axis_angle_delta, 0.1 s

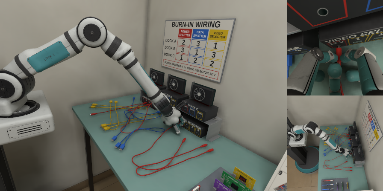R 766 -206 820, 67 11 -73, -66 -35 -66, 19, tips 0 -4 140, 16 8 140, 16 22 108, 12 -17 93, -26 -8 108. Base. Camera 111 -751 1305, 56 75 -36, 81 -58 6

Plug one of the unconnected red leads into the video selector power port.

position: 0.1 -0.1 0.1; rotation: -0.42 -0.80 -0.42 0.2; gripper: 2.6; thumb: 0.0 -1.4 0.7; index: 0.4 -0.4 -0.1; middle: 0.0 0.0 0.0; ring: 0.0 0.0 0.0; little: 0.0 0.0 0.0
base: 0.0 0.0 0.0
